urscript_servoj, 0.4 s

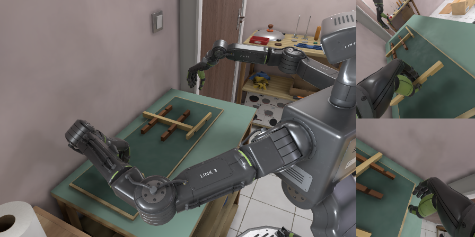R joints 95 7 -89 52 -101 60 -154, 665 12 118, -2 1 -100, 92 39 -1, 30, tips 16 25 124, 21 70 125, 4 70 125, -12 70 122, -27 72 110. L joints 39 79 -26 73 113 -93 -76, 401 511 66, -1 0 -100, -38 93 1, 7, tips 16 -33 125, 21 -56 126, 4 -55 125, -13 -53 122, -28 -52 109. Torso joints 304. Base. Camera -265 699 703, 70 -44 -56, -54 -84 -1
servoj([1.6634, 0.1284, -1.5578, 0.9123, -1.7604, 1.0559, -2.6933]) # right
rq_move(175) # right
set_thumb([0.016, 0.025, 0.124]) # right
set_index([0.021, 0.070, 0.125]) # right
set_middle([0.004, 0.070, 0.125]) # right
set_ring([-0.012, 0.070, 0.122]) # right
set_little([-0.027, 0.072, 0.110]) # right
servoj([0.6776, 1.3741, -0.4553, 1.2661, 1.9790, -1.6149, -1.3286]) # left
rq_move(235) # left
set_thumb([0.016, -0.033, 0.125]) # left
set_index([0.021, -0.056, 0.126]) # left
set_middle([0.004, -0.055, 0.125]) # left
set_ring([-0.013, -0.053, 0.122]) # left
set_little([-0.028, -0.052, 0.109]) # left
set_torso([0.304])
set_base([0.000, 0.000, 0.0000])

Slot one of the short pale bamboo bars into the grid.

servoj([1.6637, 0.1292, -1.5583, 0.9155, -1.7613, 1.0560, -2.6907]) # right
set_index([0.021, 0.070, 0.126]) # right
servoj([0.8652, 1.1246, -0.5214, 1.3788, 1.7787, -1.5903, -1.0551]) # left
rq_move(255) # left
set_thumb([0.016, -0.045, 0.121]) # left
set_index([0.020, -0.049, 0.123]) # left
set_middle([0.004, -0.053, 0.124]) # left
set_ring([-0.012, -0.050, 0.121]) # left
